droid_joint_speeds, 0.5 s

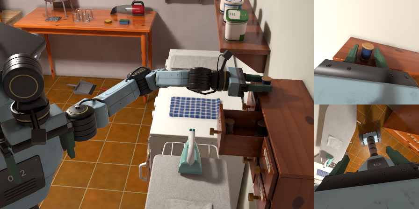R joints 151 5 -102 79 -30 98 -108, 290 33 138, 0 0 -100, 0 -100 0, 110. L joints 93 111 -70 109 -151 50 -121, 348 732 114, 69 72 -3, 72 -69 0, 48. Torso joints 518. Camera 851 -109 627, -66 52 -54, 62 78 0

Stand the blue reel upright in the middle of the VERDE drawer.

[0.00, 0.00, 0.00, 0.00, 0.00, 0.00, 0.00, 0.00, -0.12, -0.33, 0.58, -0.40, 0.80, 0.77, -0.77, 0.57, 0.000]
